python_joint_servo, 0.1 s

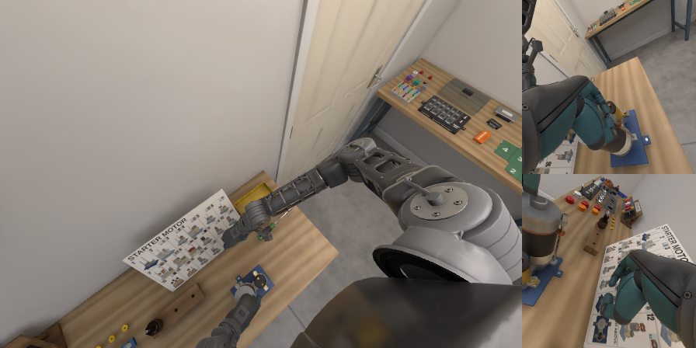R joints 30 41 -83 99 43 -29 -8, 340 -60 172, 0 0 -100, 34 94 0, 5, tips 17 32 107, 18 62 108, 6 43 74, -10 40 66. L joints -31 29 -32 119 -142 56 124, 146 64 198, -7 -1 -100, -9 100 0, 1, tips 18 -35 105, 19 -57 108, 7 -45 69, -10 -42 62. Torso joints 744. Base. Camera 200 -46 1027, 28 -32 -90, -75 -66 0
right.servo_j([0.518, 0.724, -1.442, 1.723, 0.759, -0.515, -0.137])
right.gripper.move(0.005)
right.move_thumb(0.017, 0.032, 0.107)
right.move_index(0.018, 0.062, 0.108)
right.move_middle(0.006, 0.043, 0.074)
right.move_ring(-0.010, 0.040, 0.066)
left.servo_j([-0.548, 0.513, -0.566, 2.084, -2.483, 0.970, 2.168])
left.gripper.move(0.001)
left.move_thumb(0.018, -0.035, 0.105)
left.move_index(0.019, -0.057, 0.108)
left.move_middle(0.007, -0.045, 0.069)
left.move_ring(-0.010, -0.042, 0.062)
torso.move(0.744)
base.move(0.000, 0.000, 0.000)

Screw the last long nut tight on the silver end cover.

right.move_thumb(0.017, 0.031, 0.106)
left.gripper.move(0.000)
left.move_thumb(0.017, -0.043, 0.102)
left.move_index(0.020, -0.048, 0.105)
